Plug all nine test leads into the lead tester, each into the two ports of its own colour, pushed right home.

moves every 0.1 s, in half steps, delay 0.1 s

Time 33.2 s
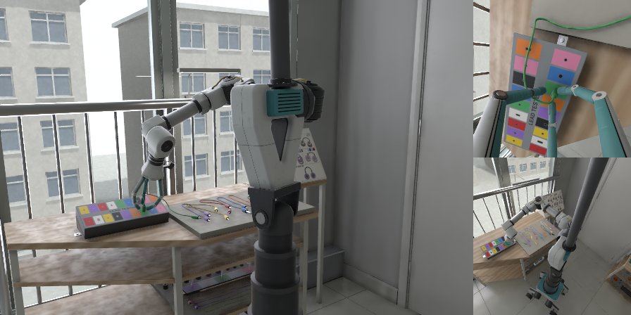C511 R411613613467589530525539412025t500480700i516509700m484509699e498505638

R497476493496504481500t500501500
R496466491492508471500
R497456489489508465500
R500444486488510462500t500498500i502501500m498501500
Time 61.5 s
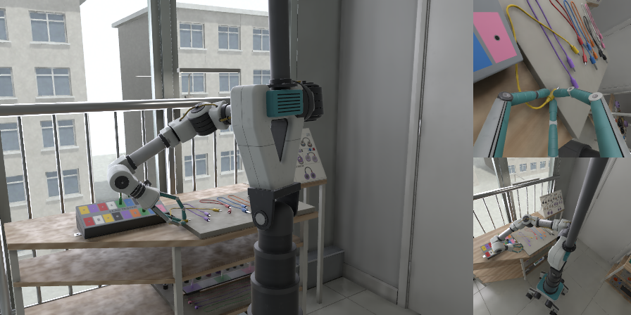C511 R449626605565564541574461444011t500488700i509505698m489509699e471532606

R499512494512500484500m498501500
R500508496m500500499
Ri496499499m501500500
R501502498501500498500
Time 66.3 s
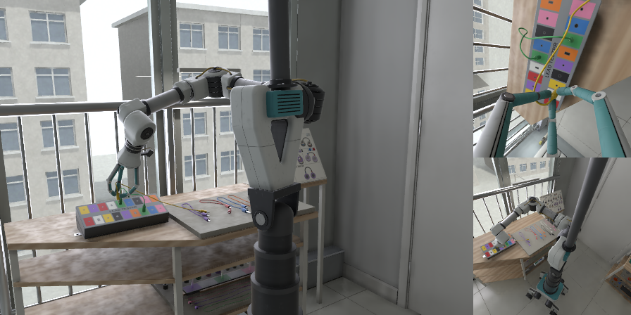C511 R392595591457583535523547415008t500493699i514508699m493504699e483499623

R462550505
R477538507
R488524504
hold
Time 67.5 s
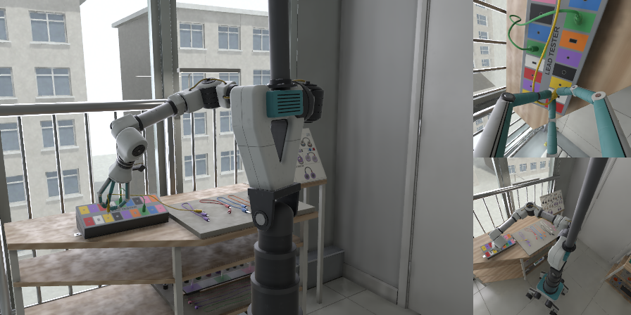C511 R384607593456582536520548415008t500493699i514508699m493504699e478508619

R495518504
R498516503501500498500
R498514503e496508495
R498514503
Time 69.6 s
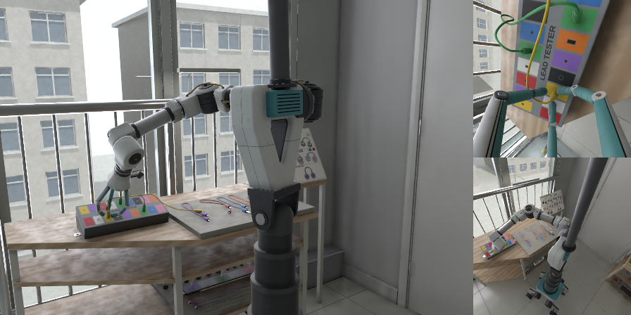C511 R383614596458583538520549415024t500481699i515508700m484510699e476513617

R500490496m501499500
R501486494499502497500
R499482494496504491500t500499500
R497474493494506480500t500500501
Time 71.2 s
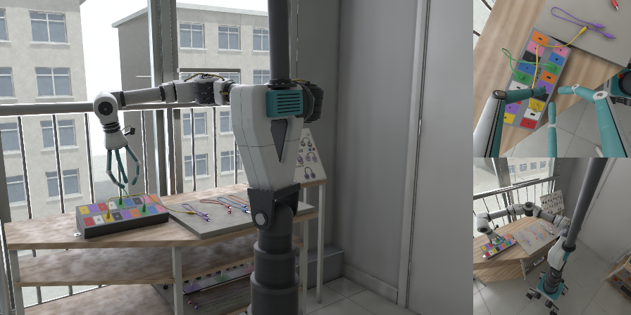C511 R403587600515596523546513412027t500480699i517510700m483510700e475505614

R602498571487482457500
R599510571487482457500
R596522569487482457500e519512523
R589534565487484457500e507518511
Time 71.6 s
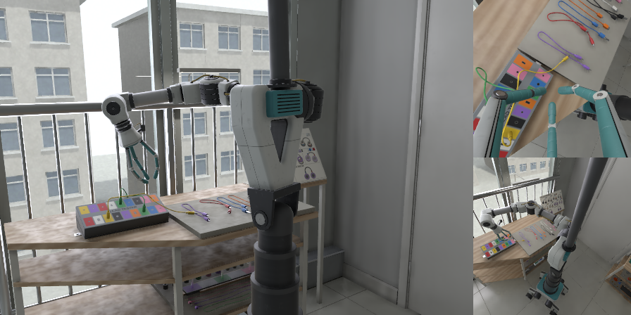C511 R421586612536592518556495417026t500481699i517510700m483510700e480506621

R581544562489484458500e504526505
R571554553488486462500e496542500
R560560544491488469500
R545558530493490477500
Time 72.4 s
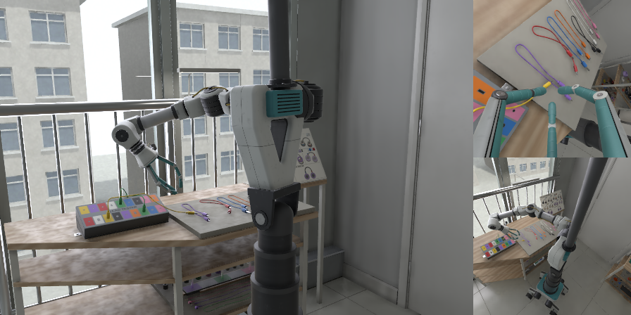C511 R441601626561578516560469426026t500481699i517510700m483510700e481516623

R501504498500500500500
R500500496
hold
hold
R510506499500502500500
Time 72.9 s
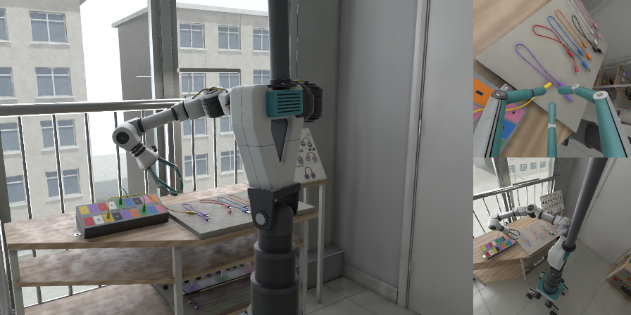C511 R441603626561578516560469426026t500481699i517510700m483510700e481517623

R521520501499504502500
R535540505501508503500
R543558506500510504500
R543564506
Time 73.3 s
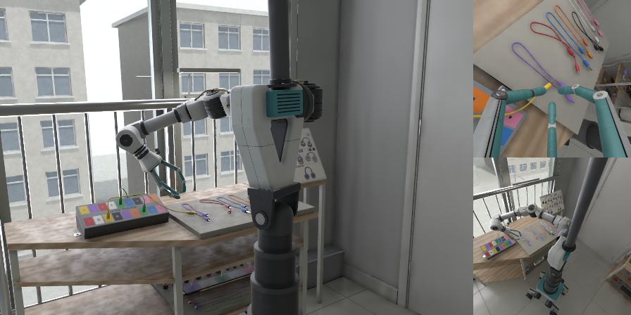C511 R444607627560578514558469425026t500481699i517510700m483510700e483518626

R534562502499506502500
R521546501
R510530499
R506514499
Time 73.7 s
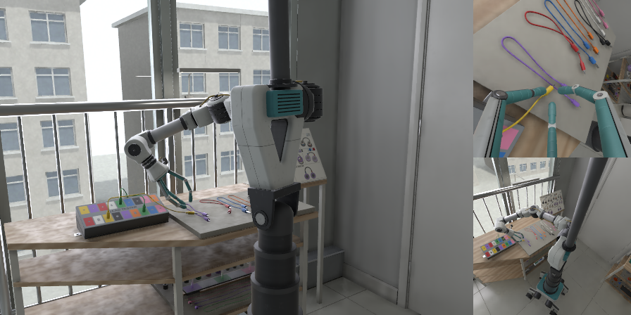C511 R450616628560579512556469423026t500481699i517510700m483510700e487523629

hold
hold
hold
R507506500
R516514501
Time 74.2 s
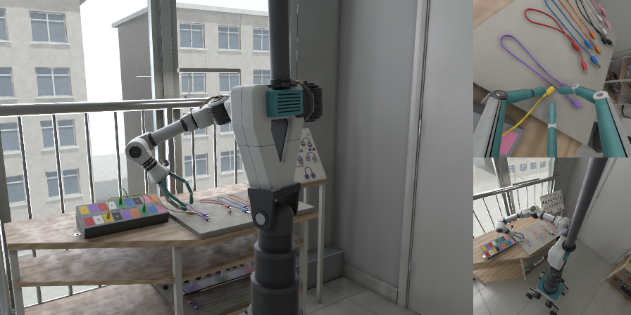C511 R450618628560579512556469423026t500481699i517510700m483510700e488524629

R518522502
R516526501
R512526500501500498500
R508522498
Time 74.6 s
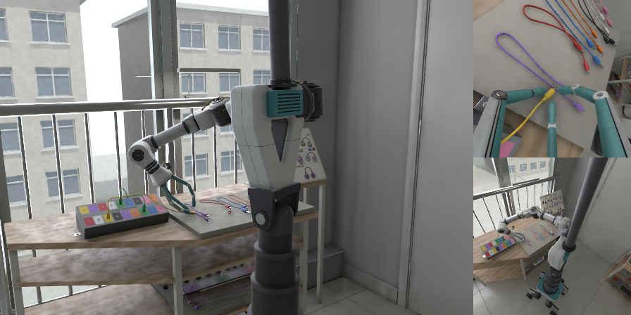C511 R452622629560579512556469423026t500481699i517510700m483510700e489525631

hold
R501504498
hold
Rt500502500i497499500m502499500
Rt500508500i495498500m507496500
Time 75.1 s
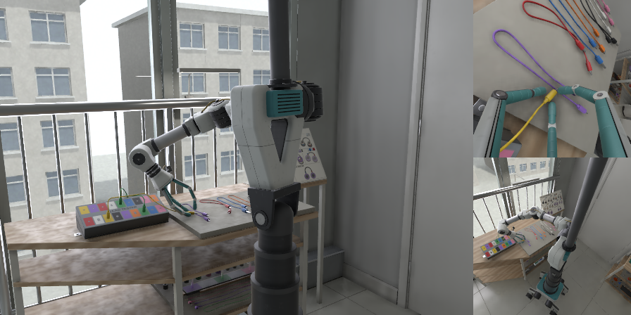C511 R453624629561578512555469423026t500481699i517510700m483510700e489527630

Rt500504500i495497500m504497500
Rt500505500i496497500m504497500
Rt500501500i499499500m501499500
Rt500505499i495497498m506497498
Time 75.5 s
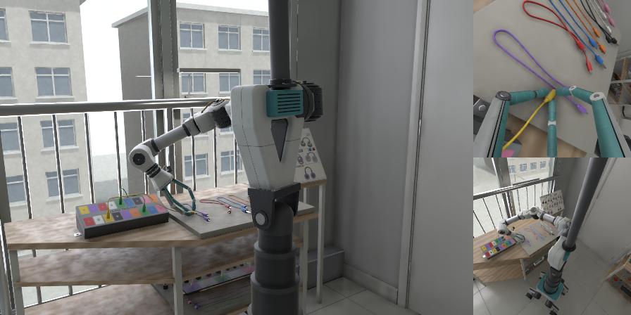C511 R453624629561579512556469423014t500487699i511506700m488507700e489527630

Rt500504499
Rt500504499m506496498
Rt500504499
Rm504495499
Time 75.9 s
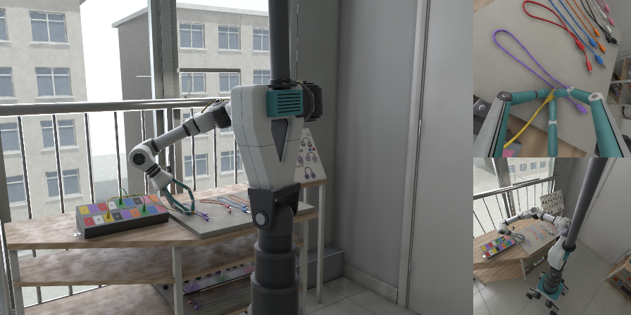C511 R453624629561579512556469423010t500488699i508504698m490508699e489527630

hold
hold
R500490493500498500500m503494498
R500484486501494498500
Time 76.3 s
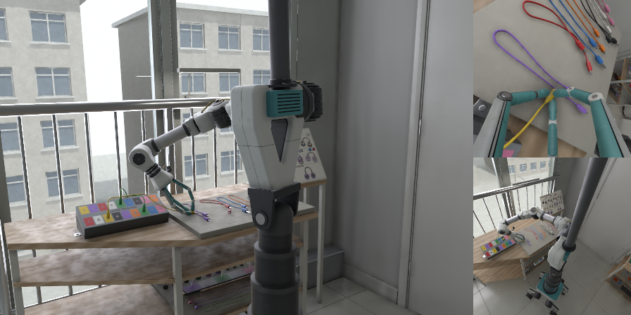C511 R453624629561579512556469423009t500488699i508504698m490507700e489527630

R497474467503486495500
R492470448505478492500
R488472424505470489500
R483482410506466487500
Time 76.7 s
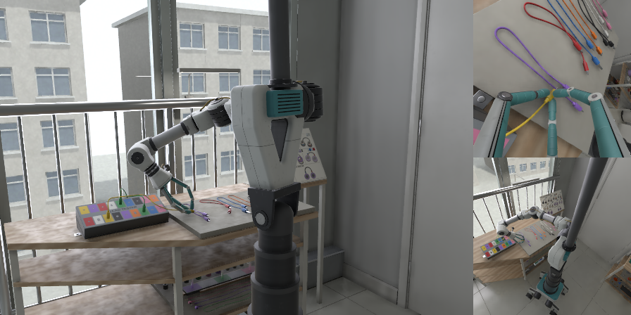C511 R453621625561577517560469426009t500488699i507504698m489507700e487525629

R485494403505464484500
R485506406505466484500
R489516423506472487500
R493522444504478490500
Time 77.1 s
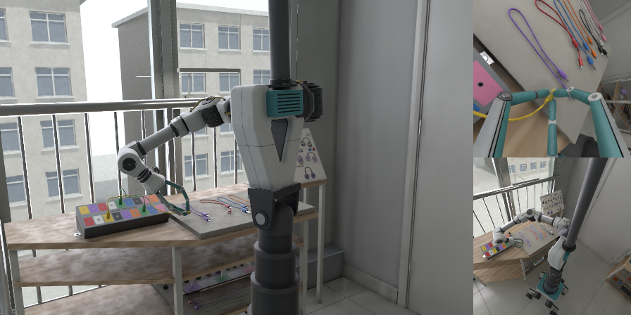C511 R450619612562572531570466438009t500488699i507504698m489507700e478525619

R496520465503486495500
R498514480501492498500
hold
hold
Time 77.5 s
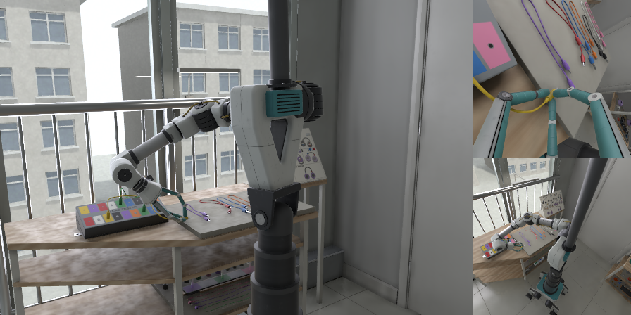C511 R449622605562568539575464444009t500488699i507504698m489507700e474528612

R501500498
hold
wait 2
R499506497t500506498i497498499m505493498
R499514497t500510496i492495497m510490495
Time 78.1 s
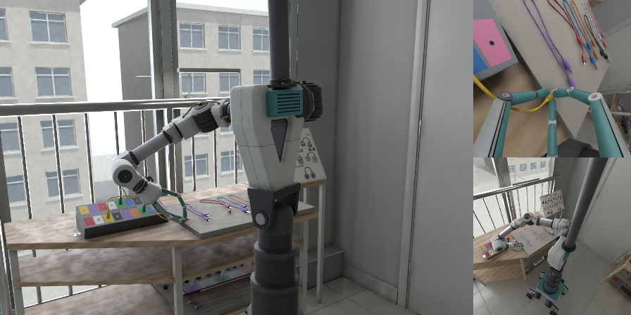C511 R449623605561568539575464445009t500488699i507504698m489507700e474529612

R499516497t500511496i491495496m512489494
R499512497501500498500t500508497i494497498m509491496
R499510497503500495500t500502500i499499500m503497499
R498510496506500490500t500499500i501500500m499500500
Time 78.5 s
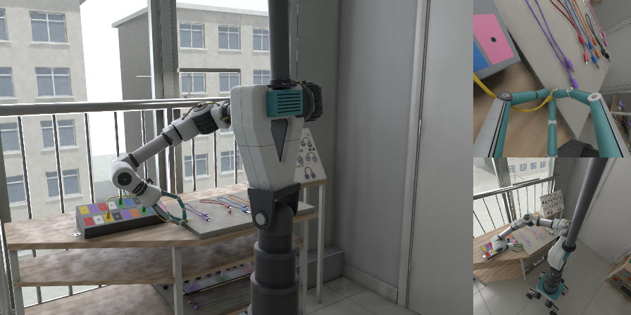C511 R449625605562568539575464445008t500489699i506504697m490506699e474530611

R496512495508500486500t500498500i501501500m498501500
R497514493511500483500t500498500i501501500m497500500
R497514493511500483500t500498500i500501500m497500500
R497510493511498483500m499501500
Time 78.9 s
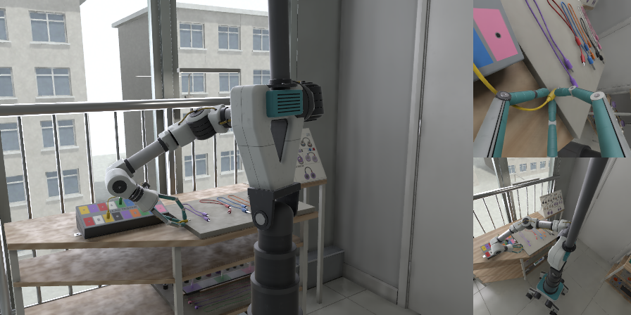C511 R449626604568560543571460442015t500486699i512506698m487508699e470536602

R499508494507498488500i497499500
Ri495498499
hold
Ri493497499
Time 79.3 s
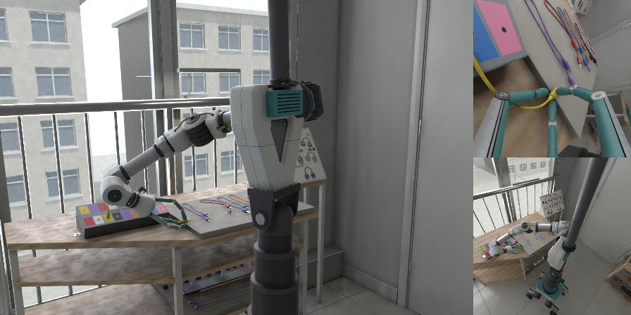C511 R448627604571554545569458442017t500485699i513507699m487508699e468539597

Ri492497498
Rt500504500i500501501m504497500
Ri501502501
Rt500504500m504497500
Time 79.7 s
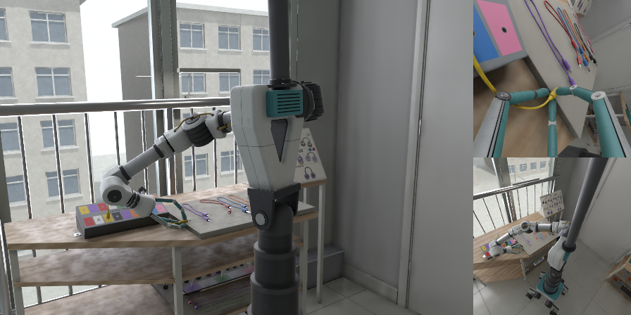C511 R448627604571554545570458442015t500487699i514507699m489507700e468539597

Rt500504500m504497500
Rt500505500m504497500
R503498499t500501500m501499500
Rt500505498i493496498m507496497
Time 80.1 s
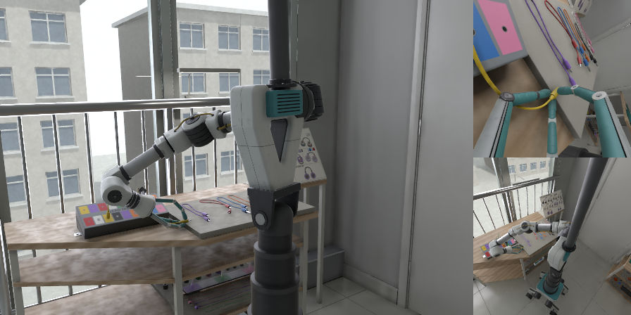C511 R448627604571555545570458442012t500491700i516509700m492505700e468539597

Rt500509497i487493496m511493495
Ri488493496
hold
hold
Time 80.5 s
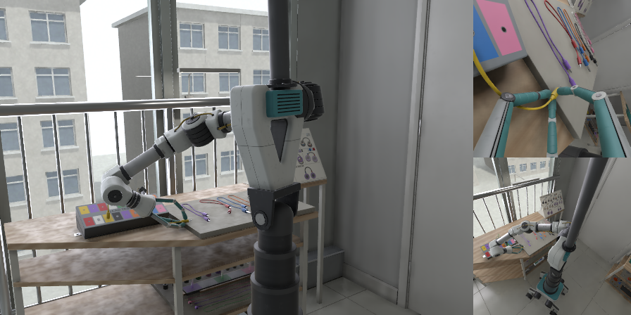C511 R449627604571555545570458442009t500492699i515509699m493504699e468539597

R499484497t500508497i487492496m512493495
R497468498500502504500t500509496i486492495
R490442496500504512500
R483424497500506523500m512493495
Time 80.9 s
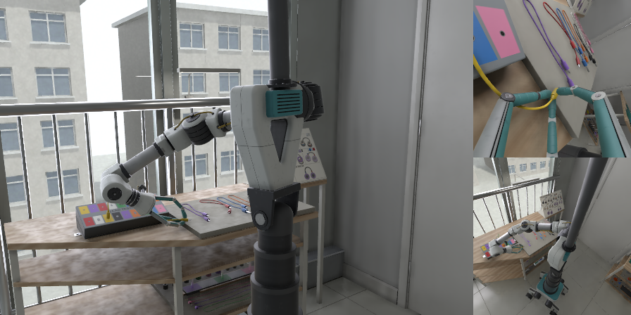C511 R448625604570555545570459441008t500493699i514508700m493504699e468538598

R475414494501510533500
R469414493499512539500
R462418493499514544500
R456420491499514544500
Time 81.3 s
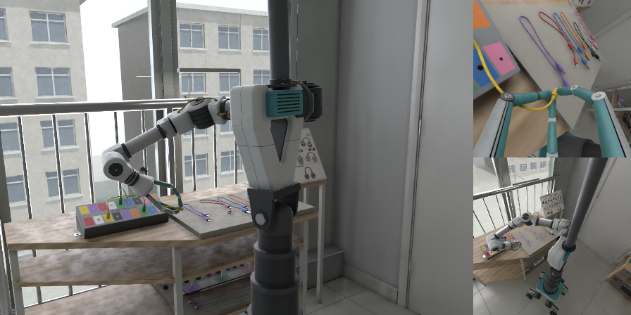C511 R442611603559570541574474437008t500493698i514509700m493504699e472522610

R450424490499512547500
R444428488499512547500
R438432490499512547500
R432436488499514547500
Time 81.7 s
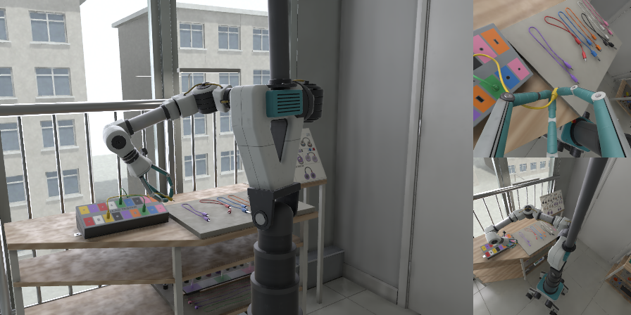C511 R434602602544582537574491433008t500493698i514509700m493504699e475512615

R429440486499514547500
R426444487499514547500
R424450486499512547500
R420452488499512547500
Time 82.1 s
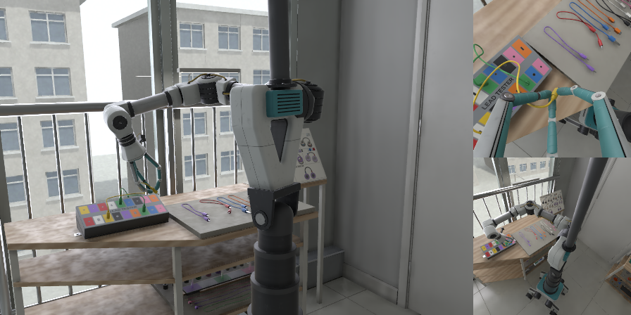C511 R421593600524591534568509427008t500493698i514509700m493504699e478504618

R419460487499512547500
R416462488501512548500
R417470486501512548500
R417474486501512548500
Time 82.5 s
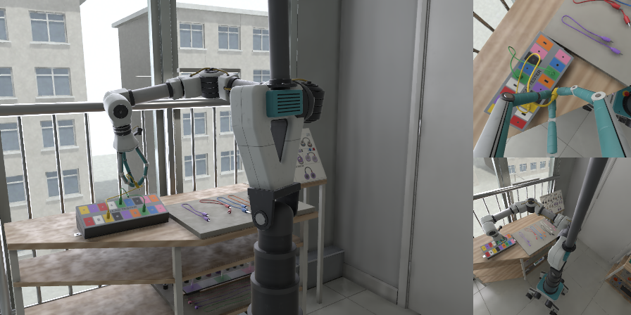C511 R406587598501595533558526423008t500493698i514509700m493504699e480500619

R419482487499512547500e501490498
R419486490499512547500
R421494491499512547500
R423500492499512547500
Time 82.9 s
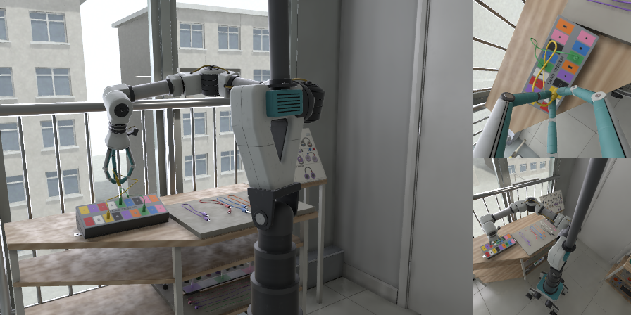C511 R391584597479592533544539419008t500493698i514509700m493504699e480497619

R427508492499512547500
R429514493499512547500
R427526497501510540500
R422540501501508533500
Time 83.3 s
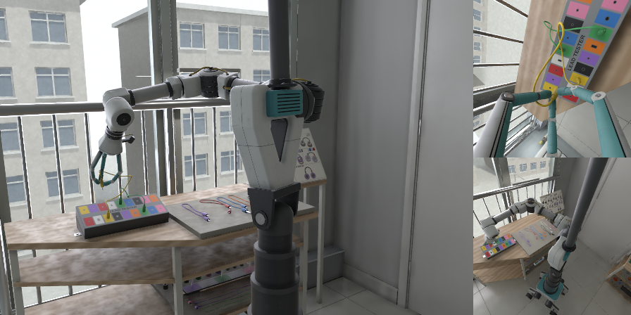C511 R377585596458584535527548416008t500493698i514509700m493504699e479499618

R423554506
R428564510500502512500t500509497i486491495m513492494
R446560511
R465554511
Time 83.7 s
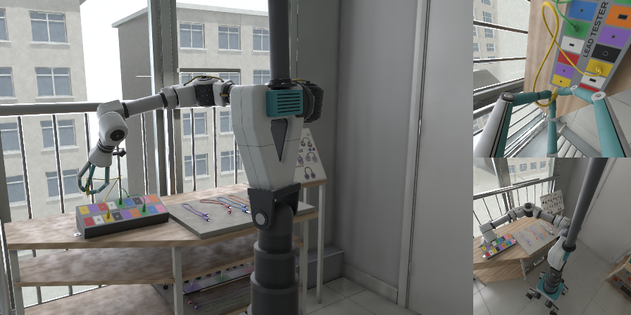C511 R364594597450579536519550415008t500493698i514508700m494504699e475506614

R481536507
R492524505
hold
hold
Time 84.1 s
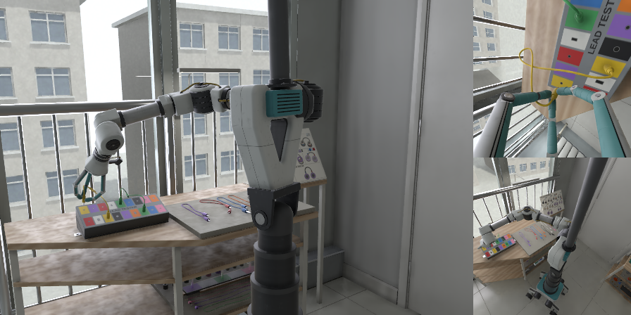C511 R360600599450579536518550415007t500493698i514508700m494504699e472512611

R499500497
hold
hold
hold
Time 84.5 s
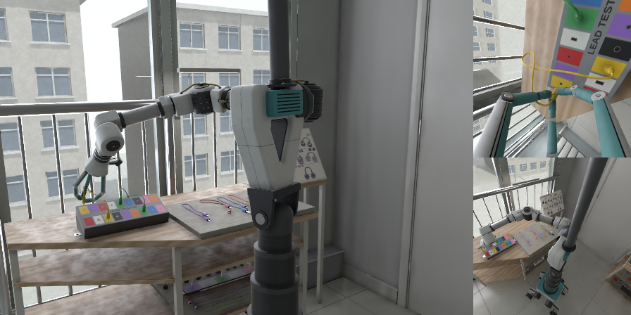C511 R360600599450579536518550415007t500493698i514508700m494504699e472513611

hold
hold
hold
hold
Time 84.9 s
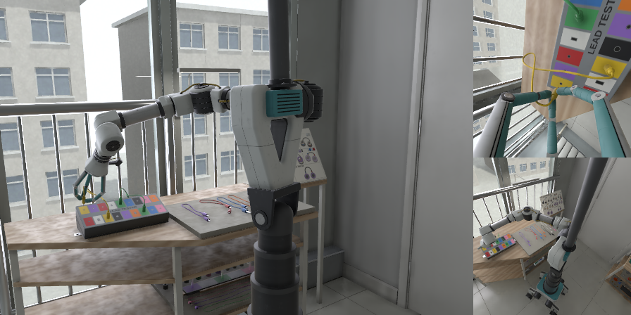C511 R360600599449579536518550415007t500493698i514508700m494504699e472513611

R499504502498498496500
R497512505494498491500
R495518508494498491500
R493520507494500494500
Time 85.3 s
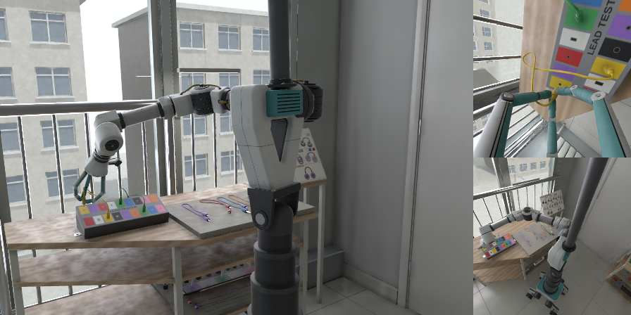C511 R360602600451580534520548415007t500493698i514508700m494504699e472514611

R496518502
R497514501
R499510502
R501508503
